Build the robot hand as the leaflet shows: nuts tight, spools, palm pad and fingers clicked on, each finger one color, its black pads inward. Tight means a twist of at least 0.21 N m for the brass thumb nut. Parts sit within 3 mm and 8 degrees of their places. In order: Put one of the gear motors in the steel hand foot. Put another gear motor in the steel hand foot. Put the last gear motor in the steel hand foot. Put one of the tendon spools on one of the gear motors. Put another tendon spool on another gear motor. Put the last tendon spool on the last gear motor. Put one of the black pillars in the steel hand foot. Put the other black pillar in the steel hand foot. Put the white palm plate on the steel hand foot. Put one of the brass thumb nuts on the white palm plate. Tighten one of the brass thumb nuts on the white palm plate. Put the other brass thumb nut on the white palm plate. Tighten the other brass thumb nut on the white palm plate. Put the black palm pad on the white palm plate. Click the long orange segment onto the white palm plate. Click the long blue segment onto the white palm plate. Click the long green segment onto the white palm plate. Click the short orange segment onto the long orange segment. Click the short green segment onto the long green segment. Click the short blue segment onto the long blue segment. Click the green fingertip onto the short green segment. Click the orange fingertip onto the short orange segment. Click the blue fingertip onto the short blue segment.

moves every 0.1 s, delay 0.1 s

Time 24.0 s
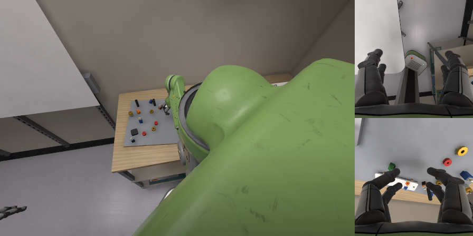C555 R487662382492598520409501458056t519464646i518536647m482536647r482464646e511625299 L354642232500600500504500600126t518574647i518426647m482426647r482574647e422607210 E444555

R434505508507504504500
R433505508507505504500
R433505508508505504500
R433505507508504504500
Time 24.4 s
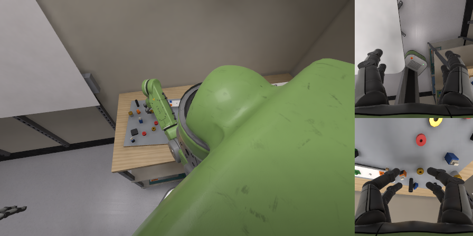C555 R455665386490594531406501466056t519464646i518536647m482536647r482464646e499627305 L354642232500600500504500600126t518574647i518426647m482426647r482574647e422607210 E444555

R433505507507504504500
R435504507507504504500
R440504507507504503500
R455505505505503503500
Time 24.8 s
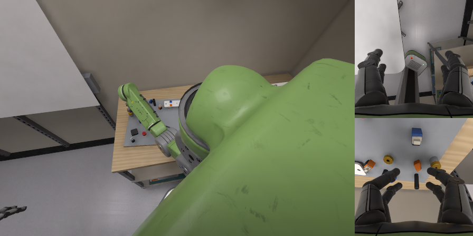C555 R430667390489591540404501471056t519464646i518536647m482536647r482464646e489626309 L354642232500600500504500600126t518574647i518426647m482426647r482574647e423607210 E444555

R472504503504501502500
R487502501
R497500500501500501500
hold
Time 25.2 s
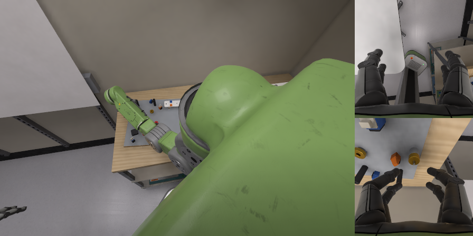C555 R416669391489588545403501474056t519464646i518536647m482536647r482464646e481623311 L354642232500600500504500600126t518574647i518426647m482426647r482574647e423607209 E444555

hold
hold
hold
hold
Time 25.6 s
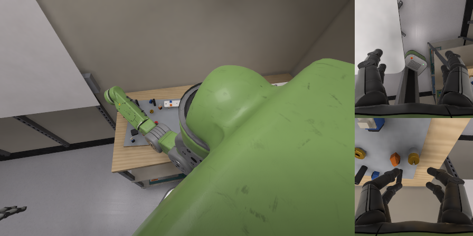C555 R416669391488588545403500474056t519464646i518536647m482536647r482464646e481623312 L354642232500600500504500600126t518574647i518426647m482426647r482574647e423607210 E444555

hold
hold
R502511499t500505500i500494500m500494500r500505500
R502522499t500511500i500489500m500489500r500511500
R501522499t500512500i500488500m500488500r500512500
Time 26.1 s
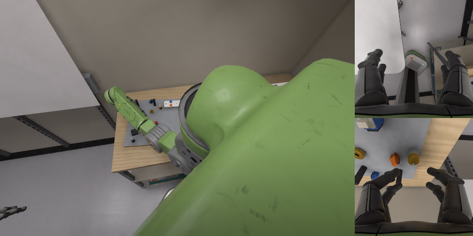C555 R416673391488588545403500474050t519467647i518533647m482533647r482466646e481624311 L354642232500600500504500600126t518574647i518426647m482426647r482574647e423607210 E444555

R500514499t500512500i500487500m500488500r500512500
R501508499t500511500i500489500m500489500r500512500
R501504499t500504499i500493498m500493498r500507498
Rt500509496i500485494m500486495r500513495
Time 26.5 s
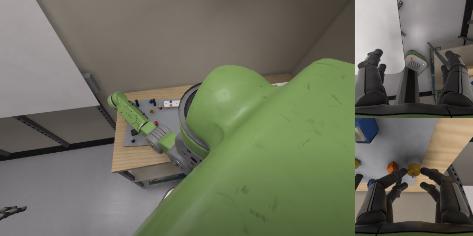C555 R416678391488588545403500474024t519480647i518521647m482519647r482481647e481625311 L354642232500600500504500600126t518574647i518426647m482426647r482574647e423607210 E444555

Rt500515493i500477489m500480490r500519491
Rt500516493i500477490m500482492r500517492
Rt500518493i500476490m500488495r500512495
R501498499t500517494m500491497
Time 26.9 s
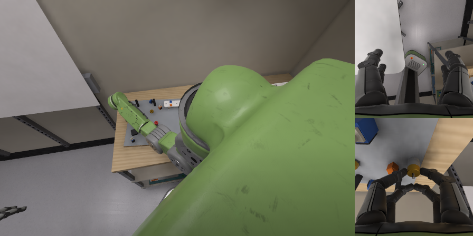C555 R416679391488588545403500474022t519481646i518519646m482505641r482494641e481625311 L354642232500600500504500600126t518574647i518426647m482426647r482574647e423607210 E444555

R501490499
R502482499m500491496
R508477501500498501500
R518477502500495500500
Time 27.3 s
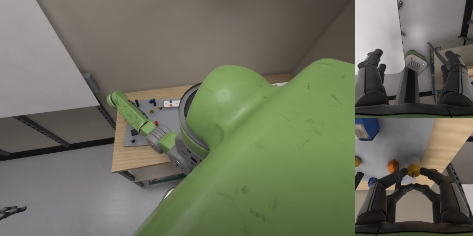C555 R416675391488588545403500474022t519481646i518519646m482505642r482494641e482624311 L354642232500600500504500600126t518574647i518426647m482426647r482574647e423607209 E444555

R536480502500491500500
R552483500500487500500
R563486497500485500500
R567488496500484500500
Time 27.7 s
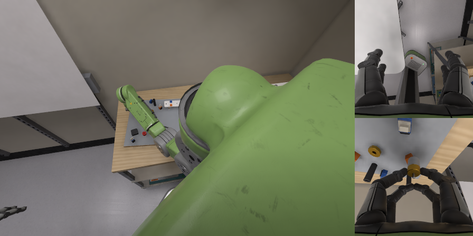C555 R433666391480588543409500459022t519481646i518519646m482505642r482494641e496629305 L354642232500600500504500600126t518574647i518426647m482426647r482574647e423607209 E444555

R570489495500484500500
R571489495500484499500
R572489494500484499500
R572489492500484499500
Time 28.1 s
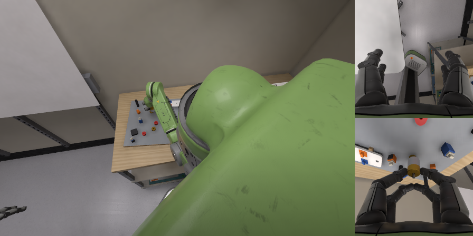C555 R462661390471588538421500439022t519481646i518519646m482505642r482494641e510631298 L354642232500600500504500600126t518574647i518426647m482426647r482574647e422607210 E444555

R574489491499483499500
R575489490499483499500
R575488489500484500500
R575488488500484499500
